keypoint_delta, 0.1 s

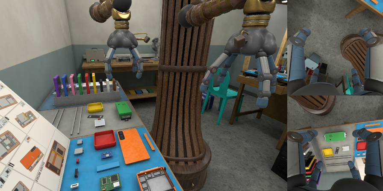R -92 147 654, 0 100 0, -55 0 -84, 152, tips 0 -86 179, 85 0 179, 0 86 179, -85 0 179. L 312 147 445, 0 100 0, -100 0 2, 195, tips 0 110 179, 110 0 179, 0 -110 179, -110 0 179. Base. Camera 362, 1 37 93, 100 -2 0

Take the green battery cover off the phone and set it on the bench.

R499505495495500495503500507t500507500i495500500m500495500r505500500 L500501498500500501500500501 B500500500
